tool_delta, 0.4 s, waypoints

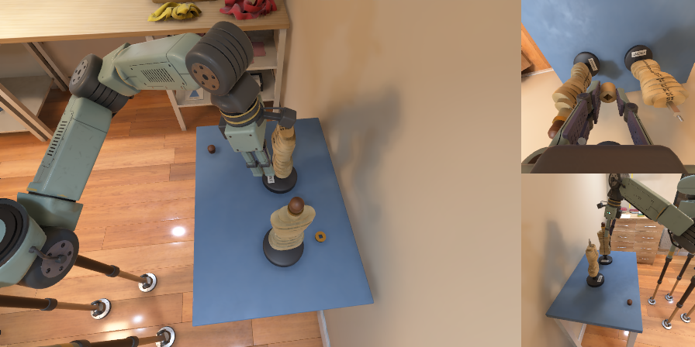R 12 452 293, 25 97 -3, 12 0 99, 26. Base. Camera 1518, 1 86 51, 100 -1 0

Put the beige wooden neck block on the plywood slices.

R456593455515500557495 B500500500
